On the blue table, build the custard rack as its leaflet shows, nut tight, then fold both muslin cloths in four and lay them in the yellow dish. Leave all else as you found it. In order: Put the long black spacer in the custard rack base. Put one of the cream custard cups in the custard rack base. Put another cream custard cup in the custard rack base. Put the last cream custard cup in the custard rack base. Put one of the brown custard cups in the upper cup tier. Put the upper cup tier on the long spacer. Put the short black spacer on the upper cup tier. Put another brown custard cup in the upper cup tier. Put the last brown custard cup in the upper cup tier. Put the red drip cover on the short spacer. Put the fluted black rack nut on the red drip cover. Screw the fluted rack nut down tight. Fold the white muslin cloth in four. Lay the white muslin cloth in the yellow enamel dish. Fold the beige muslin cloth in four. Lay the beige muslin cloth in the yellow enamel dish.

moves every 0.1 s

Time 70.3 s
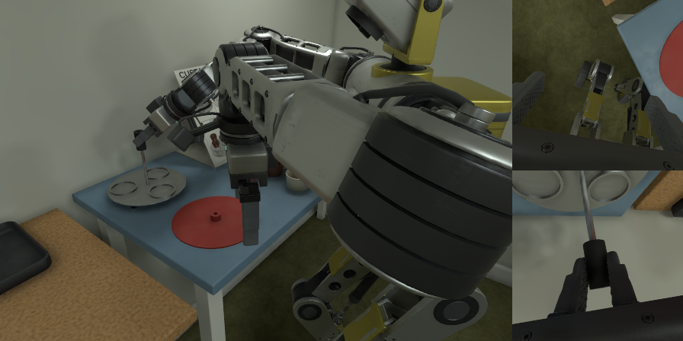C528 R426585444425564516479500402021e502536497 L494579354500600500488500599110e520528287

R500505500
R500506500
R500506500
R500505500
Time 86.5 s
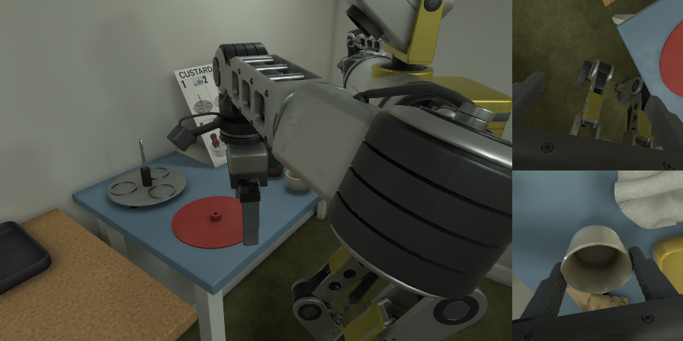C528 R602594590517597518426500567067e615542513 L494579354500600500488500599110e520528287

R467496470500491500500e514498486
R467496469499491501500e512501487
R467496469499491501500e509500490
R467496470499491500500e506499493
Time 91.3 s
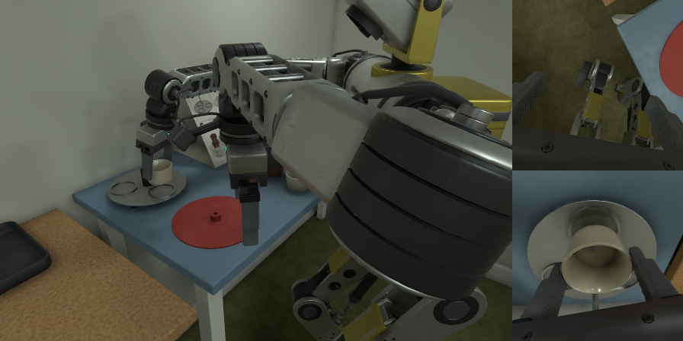C528 R437602436478597509460500408067e495551486 L494579354500600500488500599110e520528287

R500508500
hold
hold
hold
R501500501
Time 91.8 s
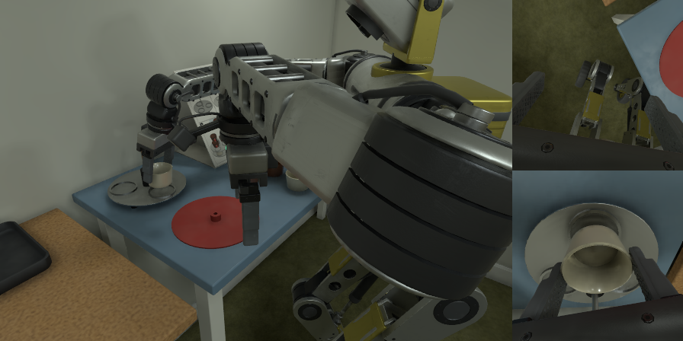C528 R437604436478597509460499408067e495552486 L494579354500600500488500599110e520528287

R501501500
R501503500
R501504500
R501504500
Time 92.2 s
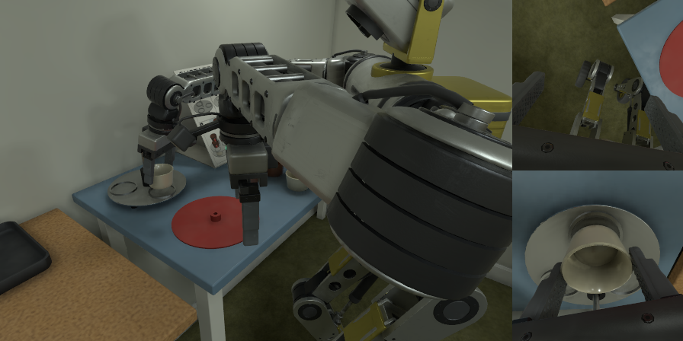C528 R438604436478597509460499409067e495553487 L494579354500600500487500599110e520528287

R501503500
R501503500
R500504500
R500504499
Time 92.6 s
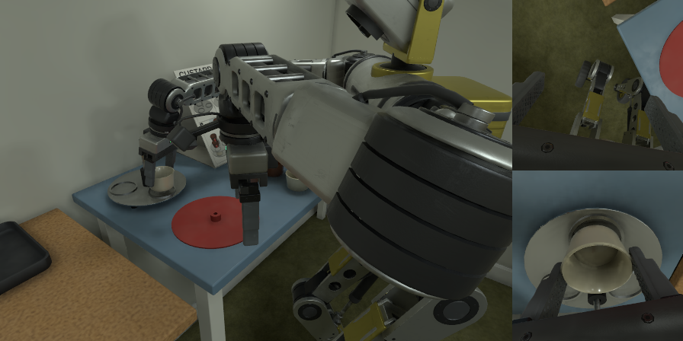C528 R438606436478597509460499409067e495554487 L494579354500600500487500599110e520528287

R501504499
R501504500
R500504500
R500503500
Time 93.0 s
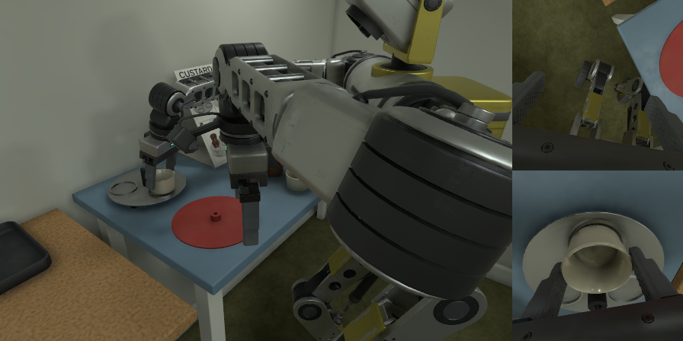C528 R438608435478597509460500409067e495554487 L494579354500600500488500599110e520528287

R500503500
R500504500
R500504500
R500503500
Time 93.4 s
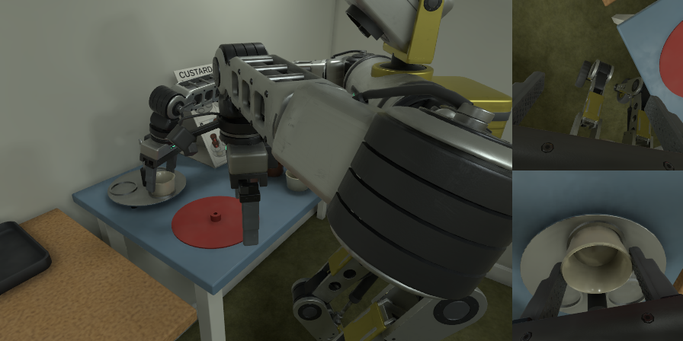C528 R438610435478597509460499409067e495555487 L494579354500600500488500599110e520528287

hold
hold
hold
R500500500
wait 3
R500500500500500500521
hold
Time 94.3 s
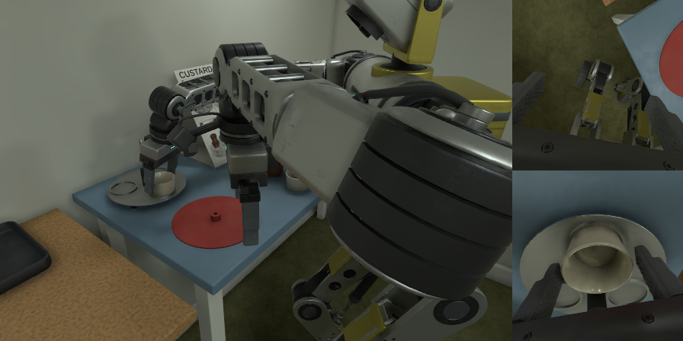C528 R438610435478597509460500409088e495555487 L494579354500600500488500599110e520528287

hold
hold
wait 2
R502492499
R505483499
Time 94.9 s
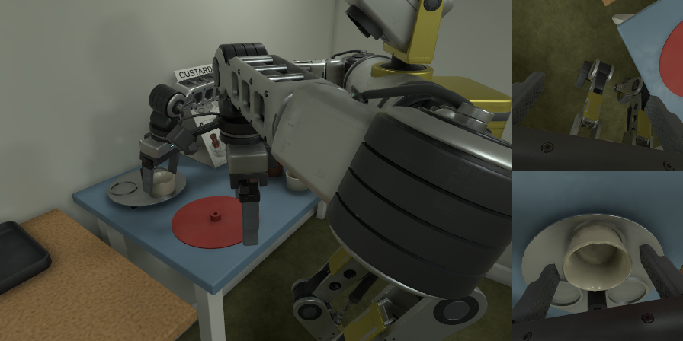C528 R439608435478597509460500408088e495555487 L494579354500600500488500599110e520528287

R509474499500501499500
R512470501499502498500
R517470503498504496500
R521472507497505493500
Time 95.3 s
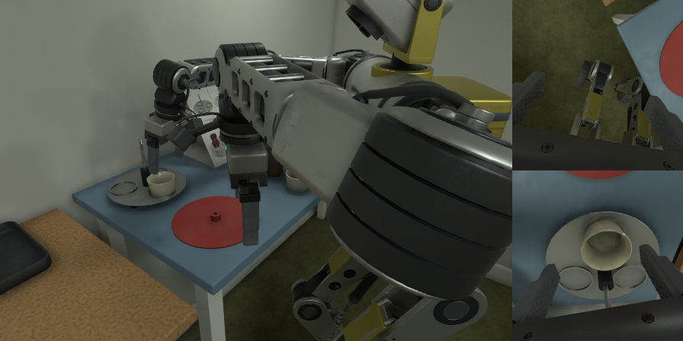C528 R445595436482598508456499410088e496549489 L494579354500600500488500599110e520528287

R523474510497506492500
R524476511497507493497
R525479514497507494500
R526483518498508495495e513492522
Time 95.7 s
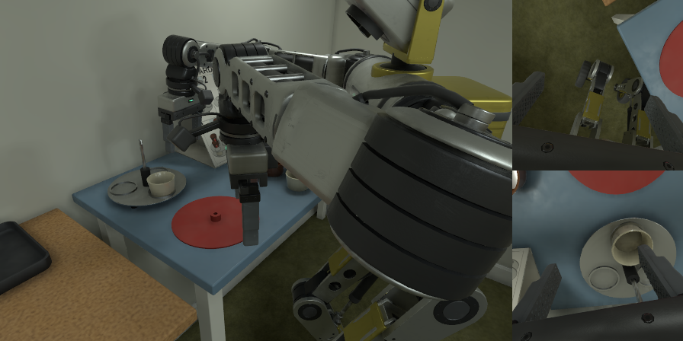C528 R454586440492600505448500415085e500545496 L494579354500600500488500599110e520528287

R526488521498508496500e516493525
R526492523499508497497e518491525
R526493524499509498500e520493525
R526493524499509498496e522498526
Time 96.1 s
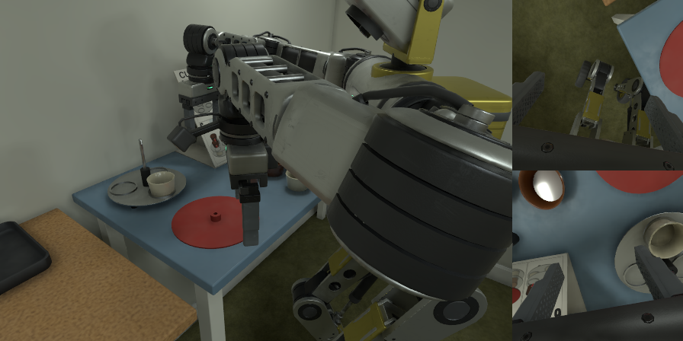C528 R468581452496600503436500423074e508542507 L494579354500600500487500599110e520528287

R526493524498508498500e522498523
R525493523498508498497e523499522
R522494521499507498500
R519495518499506498500
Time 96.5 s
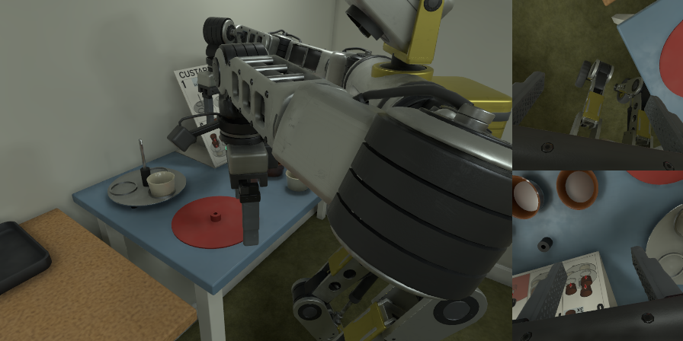C528 R478578461499600501428500431071e518542517 L494579354500600500488500599110e520528287

R515496514499505498500
R511497510500504499500
R505498505
hold
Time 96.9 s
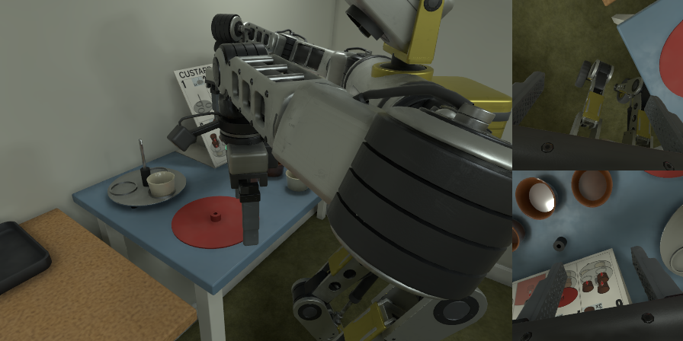C528 R482577465500600500424500435071e523542521 L494579354500600500487500599110e520528287

hold
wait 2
B500500497
B500500490
B500500479
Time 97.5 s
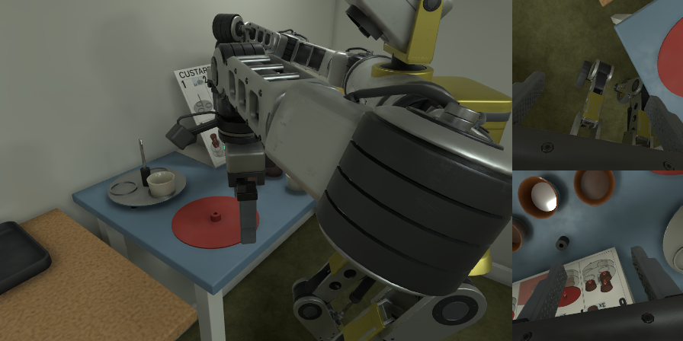C528 R483577467500600500423500436071e524542521 L493579356500600500490500599110e518528288

B500500467
R500501501 L500500501 B500500456
R501501501 B500500447
R501500501 B500500439
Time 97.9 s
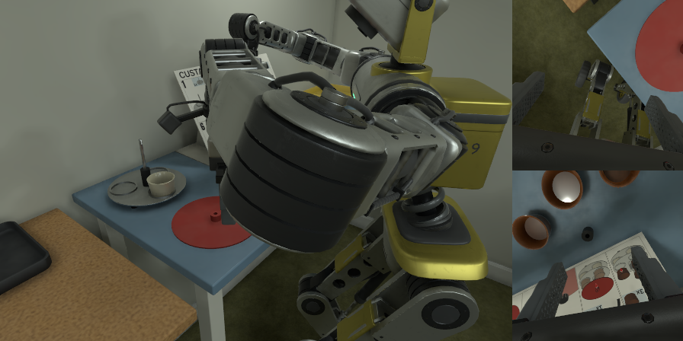C528 R494577479500600500415500448071e540542527 L487579368500600500504500600110e504528296

B500500433
B500500428
B500500425
L500500501 B500500424
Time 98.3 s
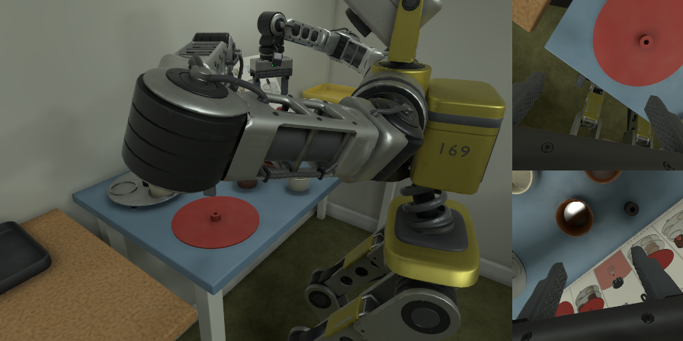C528 R513577495500600500405500468071e568542531 L481579389500600500526500597110e482528314

B500500424
B500500426
B500500430
B500500435
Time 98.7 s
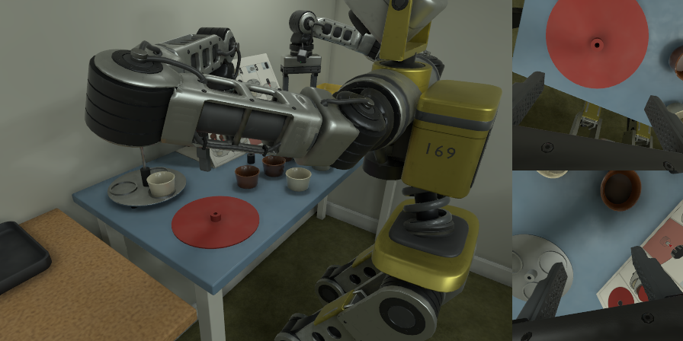C528 R532577505500600500401500488071e598542529 L480579408500600500545500589110e465528337

B500500442
B500500451
L499500499 B500500460
B500500471
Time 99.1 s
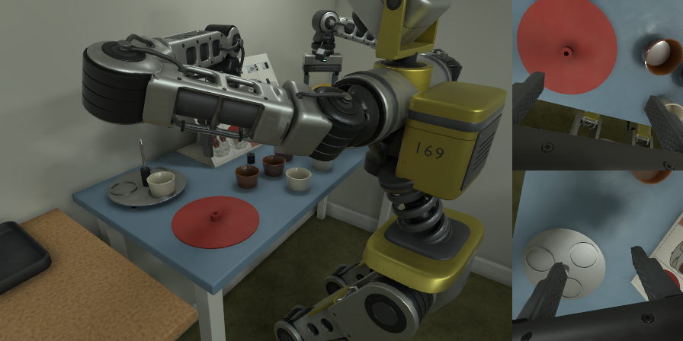C528 R550577511500600500400500505071e617542524 L482579423500600500559500581110e456528355

R499500500 B500500482
L500500499
R499500499
hold
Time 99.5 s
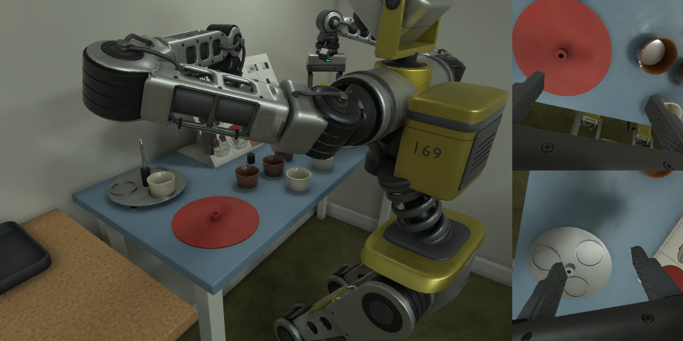C528 R552577511500600500400500507071e620542522 L483579425500600500561500579110e454528359

R500500500
hold
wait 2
R504504504500501500500 L508503504500498500500
R508509508500503500497 L516507508500496500497
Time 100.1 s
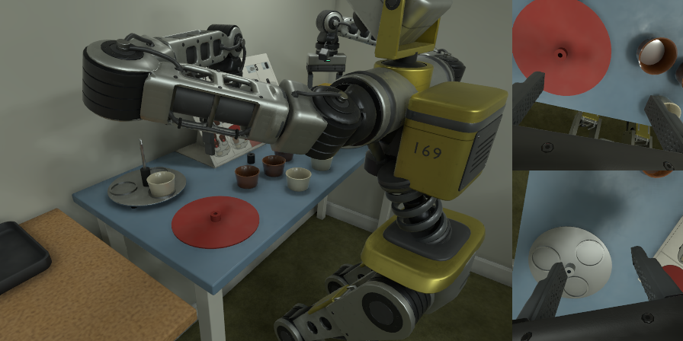C528 R553578512500600500400500507071e621542522 L484580425500600500560500580110e454528360

R513513511500504500500 L523510512500494500500
R515514513500505500500 L527512514500492500500
R516515514500505500500 L530512514500492500500
R515516514500505500500 L530512514500492500497e503489535
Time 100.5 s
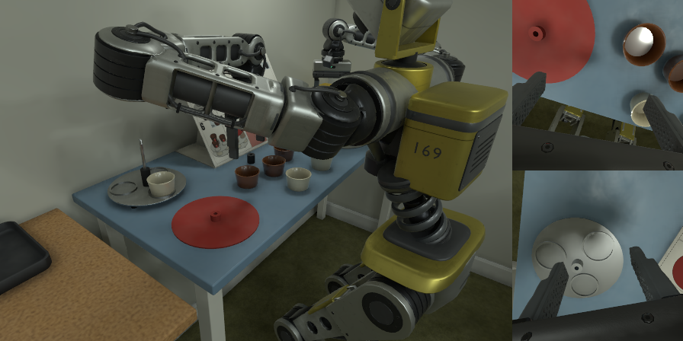C528 R558583517500600500401500513068e629545520 L494584430500600500552501585107e454525373

R515516514500505500500 L530512515501492500500e505489536
R516516514500505500500 L529512515501492500500e506492537
R515516514500505500497 L529513514500492499500e508495538
R515515514500505500500 L529513515500492499496
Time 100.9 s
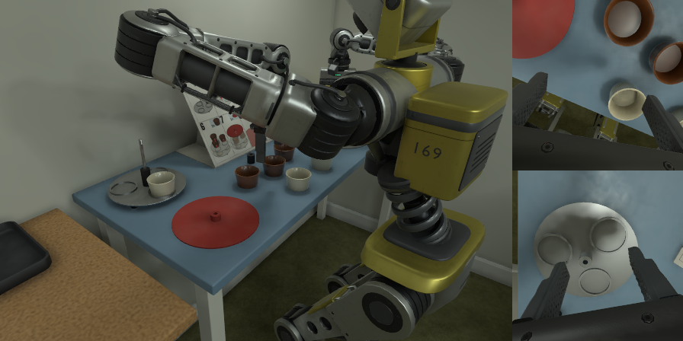C528 R566591523500600500402500522065e637548518 L509590437500600500540500592104e457521390

R515515514500505500500 L529512515500492500500
R516515514500505500500 L529511514501492500500
R514514513500505500500 L527511513501493500500
R512512511500504500500 L523510511500494499500
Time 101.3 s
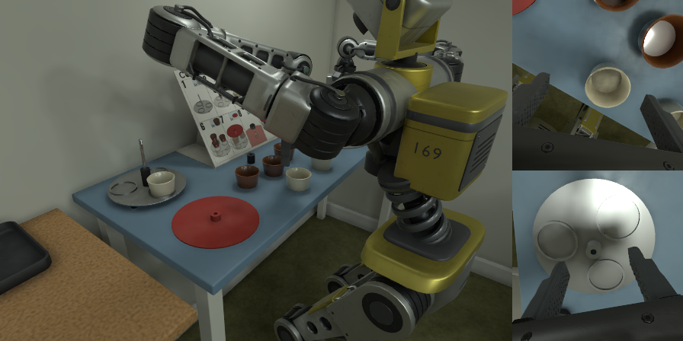C528 R573597529500600500404500529065e643549515 L521596443499600500529500596100e463520406

R509509508500503500500 L517507509500496499500
R506506505 L511504506500497500497
R503503503 L506502502500498500497
hold
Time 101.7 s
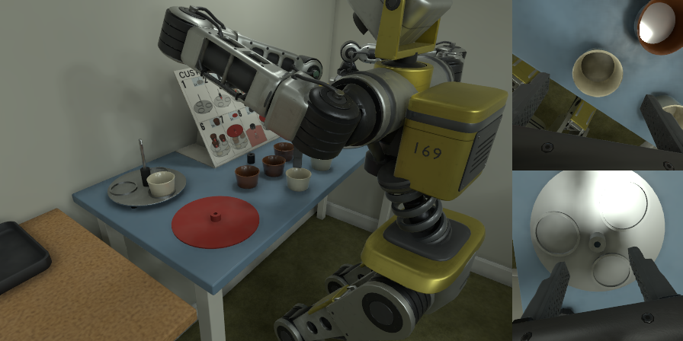C528 R576600532500600500405500532065e645550513 L527598446500600500524501597100e467521413

L500500500500500500497
L499500500500501500497
hold
L500500500
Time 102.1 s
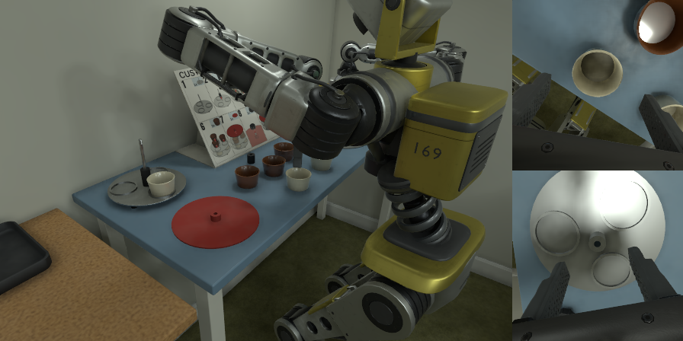C528 R576600532500600500405500532065e645550513 L527598446500600500524500597097e467521413

hold
hold
hold
L500504500
L499508500e501501502
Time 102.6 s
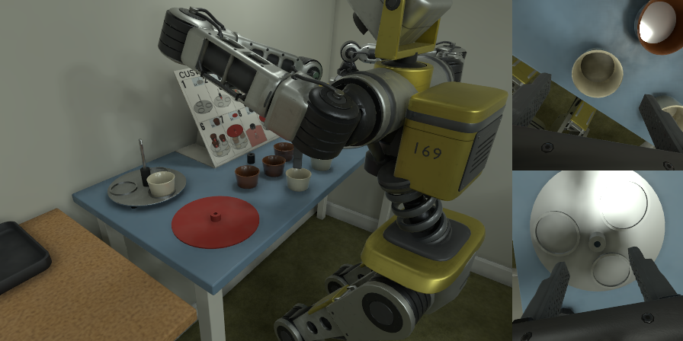C528 R576600532500600500405500532065e645550513 L527599446500600500524500597097e467521413

L499512500501499500500e501502503
L499514500
L499515500
L499515500
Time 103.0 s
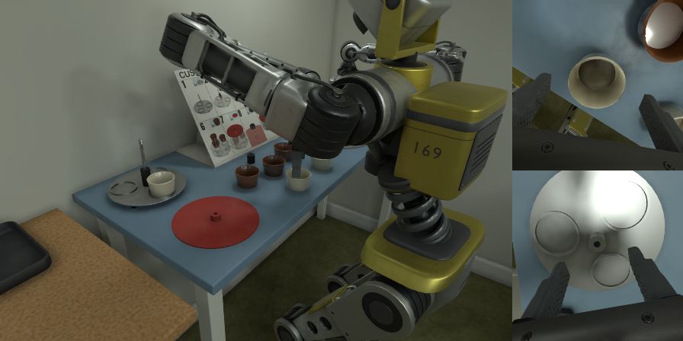C528 R576600532500600500405500532065e645550513 L527605446500600500524500597097e467523415

L500515500
L500515500
L500513500
L500511500
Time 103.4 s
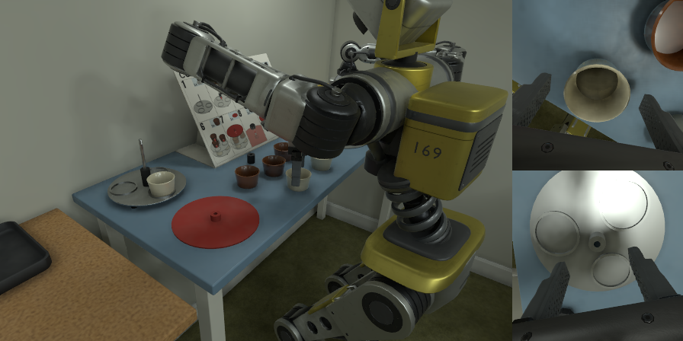C528 R576600532500600500405500532065e645550513 L526611446500600500523500597097e467527417

L500509500
L500506500
L500503500
hold
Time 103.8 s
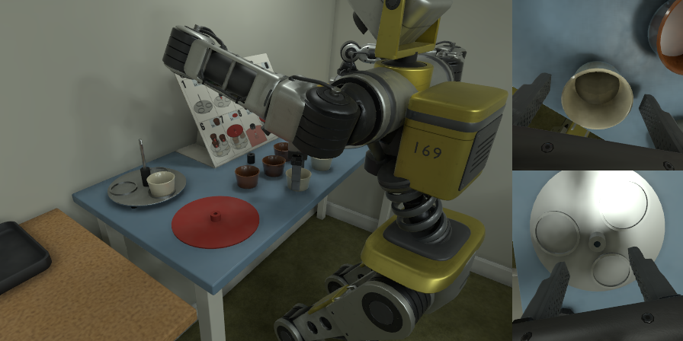C528 R576600532500600500405500532065e645550513 L527614446500600500523500597097e467529418

hold
hold
L500499500500500500496
hold
L500500500500500500496
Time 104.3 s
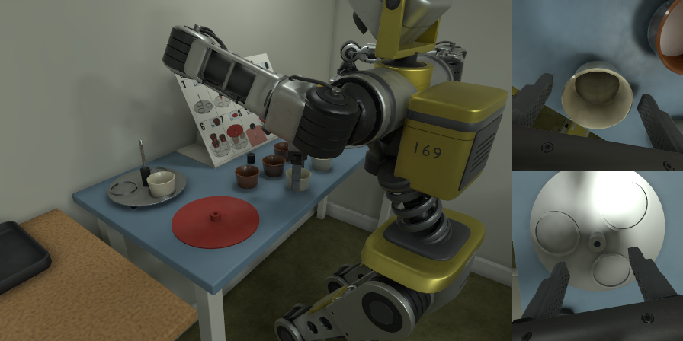C528 R576600532500600500405500532065e645550513 L527614446500600500523500597093e467529418

hold
L500500500500500500496
hold
L500500500500500500496
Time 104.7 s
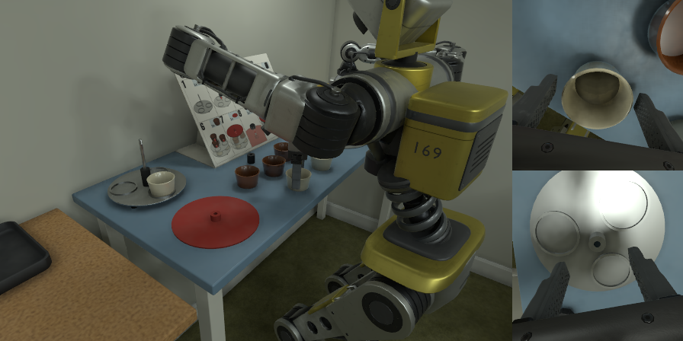C528 R576600532500600500405500532065e645550513 L527614446500600500523500597085e467529418

hold
L500500500500500500496
hold
L500500500500500500496
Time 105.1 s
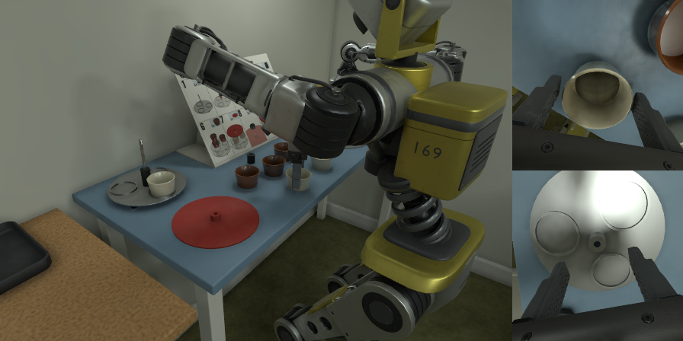C528 R576600532500600500405500532065e645550513 L527614446500600500523500597077e467529418

hold
L500500500500500500496
hold
L500500500500500500496
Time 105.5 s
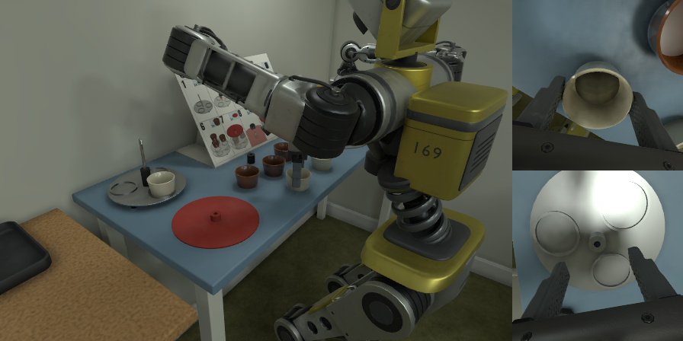C528 R576600532500600500405500532065e645550513 L527614446500600500523500597069e467529418

hold
L500500500500500500496
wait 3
L500490500
L500479500
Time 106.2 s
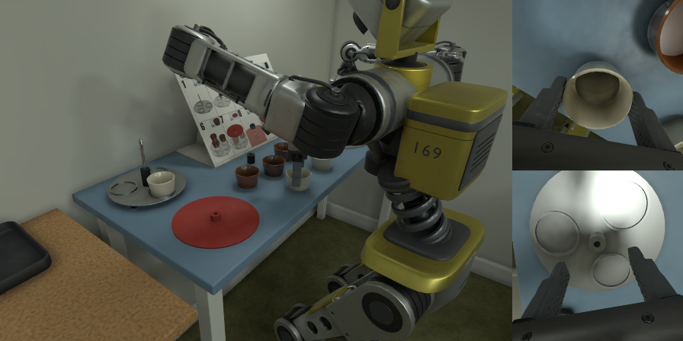C528 R576600532500600500405500532065e645550513 L527612446500600500523500597066e467528417

L500470500
L498465499e499479485
L490465495500498500500e494480476
L482470491500495500500e488487469
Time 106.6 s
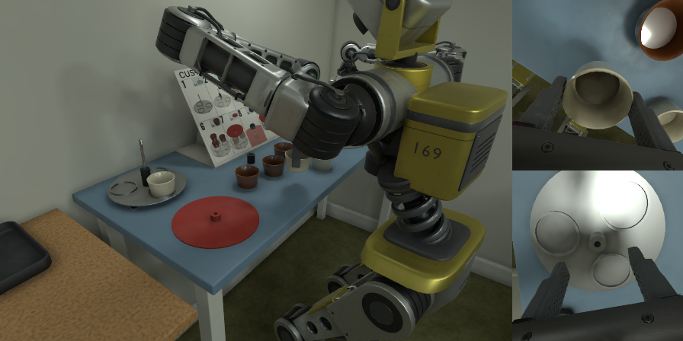C528 R576601532500600500405500532065e645550513 L525598445500600501522499598066e465520410

L473481488500493500500e485494464
L467490486499492500500e483500461
L465495484499491500500e484504458
L465496483500490500500e487506457
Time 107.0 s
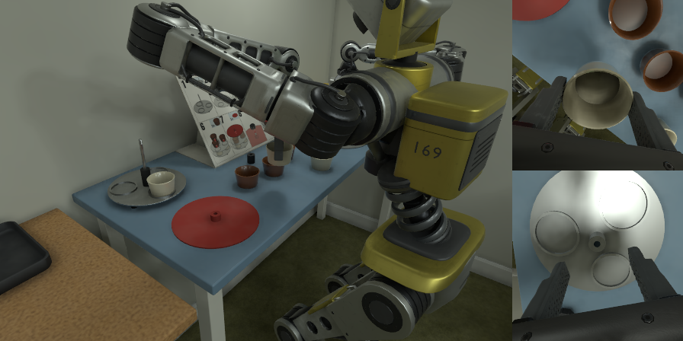C528 R576600532500600500405500532065e645550513 L511592439500600500510500599066e458519393

L466496483500491500500e489507456
L465495484500491501500
L465496484500491501500
L465496484499491500500
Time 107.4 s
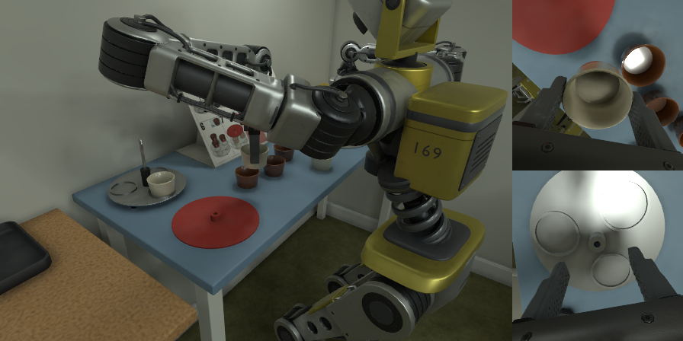C528 R576600532500600500405500532065e645550513 L496590432500600501496499600066e454523373

L465495484499491500500
L465495484500491501500
L465496484500491501500
L465496484500490500500e506509470
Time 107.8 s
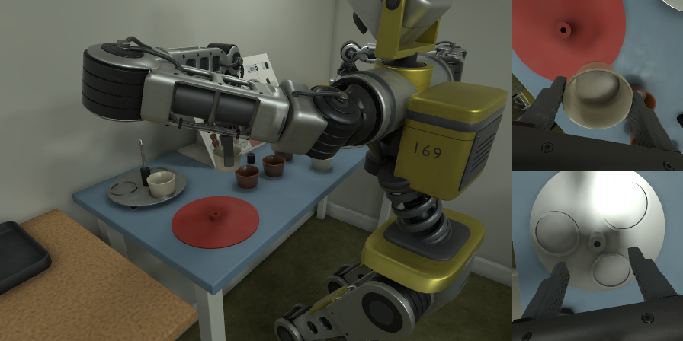C528 R576600532500600500405500532065e645550513 L480588425500600500482500598066e454530357

L465496484500490500500
L465495484500491501500
L464496486499491501500
L464497489499490500500
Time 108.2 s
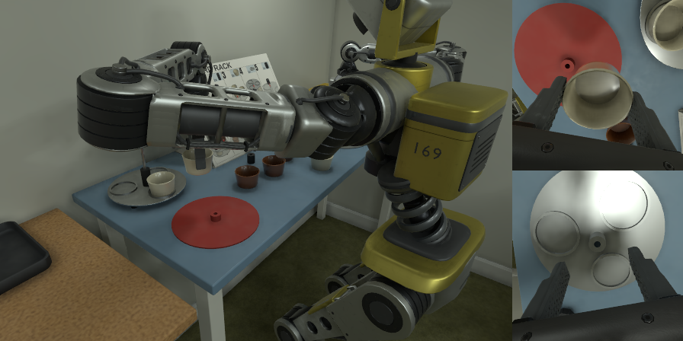C528 R576600532500600500405500532065e645550513 L464586418500600500468500595066e457534346

L463498492500488500500
L462499494500486501500
L461499497500485501500
L461499499500485500500
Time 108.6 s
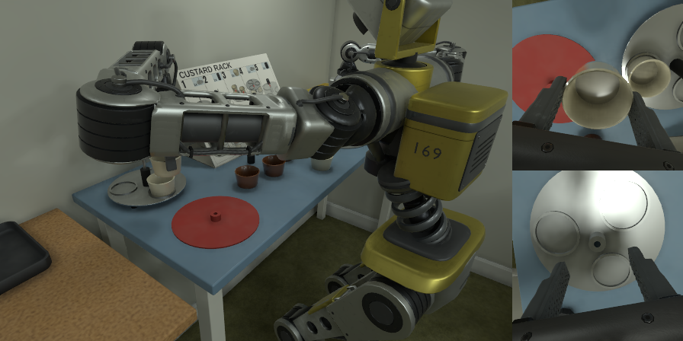C528 R576600532500600500405500532065e645550513 L447586415500600500449500586066e457537344

L462500499500485500500
L462500499500485501500e497495509
L462500501500485501500e496492513
L463500505500485501500
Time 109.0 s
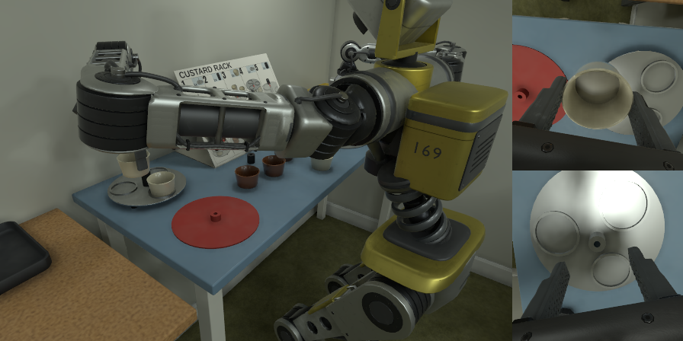C528 R576600532500600500405500532065e645550513 L430586415500600500431500572066e456535348

L466503513500489500500
L471506521500493500500
L478507529
L483508534
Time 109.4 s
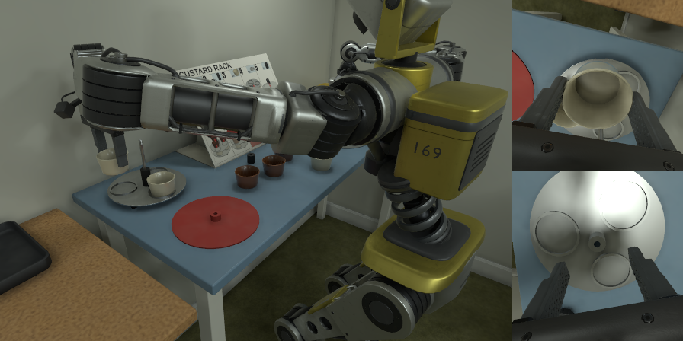C528 R576600532500600500405500532065e645550513 L417588424501600500422501563066e453533361

L486510535
L488514532
L493519522
L498523512
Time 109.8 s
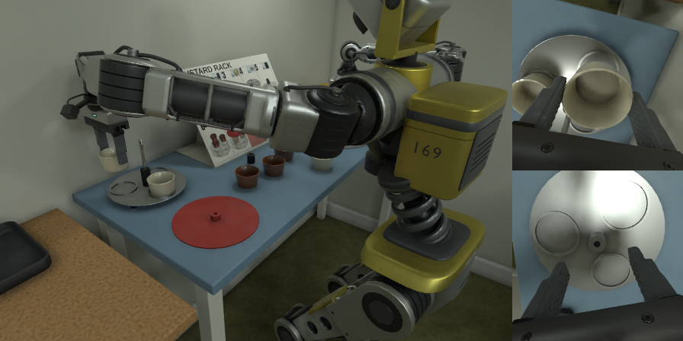C528 R576601532500600500405500532065e645550513 L412594437500600500422501563066e451535377

L500521505
L501515502
L501507501
L501502500
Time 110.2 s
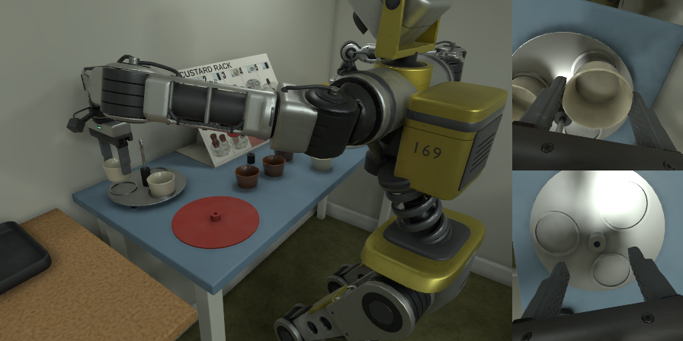C528 R576600532500600500405500532065e645550513 L412601439500600500422500563066e451537378

hold
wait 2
L500501500
L500502500
L501504500
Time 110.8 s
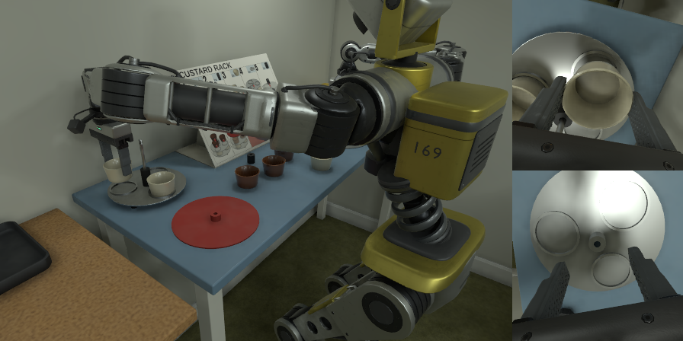C528 R576600532500600500405500532065e645550513 L413602439500600500422500563066e451538378

L501505500
L501505500
L501505500500499500500
L501505499e500499500
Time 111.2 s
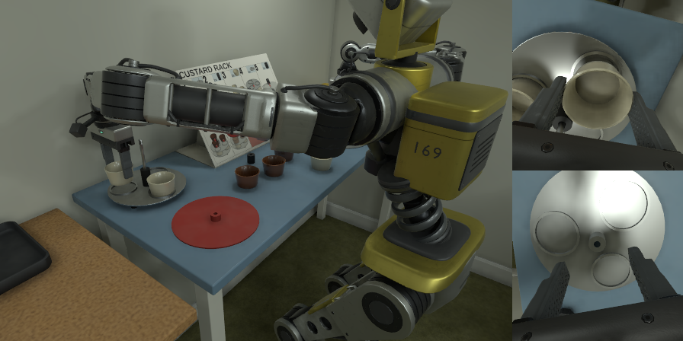C528 R576600532500600500405500532065e645550513 L413604439500600500422500563066e450538378

L500505499e501498499
L500505501
L500505501500500501500
L500505500
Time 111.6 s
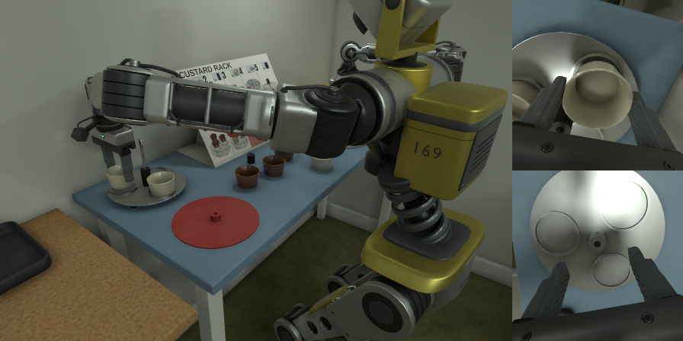C528 R576600532500600500405500532065e645550513 L413607439500600500422500562066e450538378

L500505499
L500505499
L501505500
L501505500
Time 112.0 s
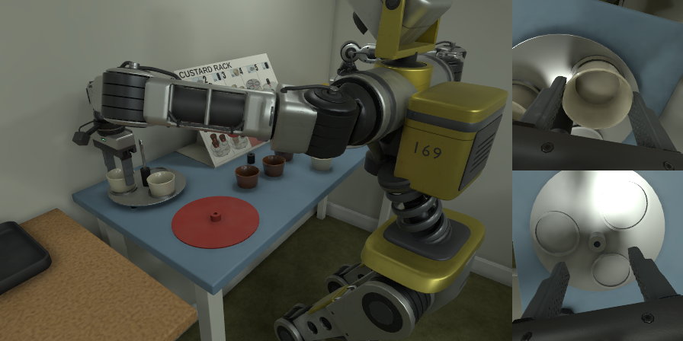C528 R576600532500600500405500532065e645550513 L413609438499600500422499562066e450539378

L500504500
L500502500
L500502500
hold
hold
L500500500
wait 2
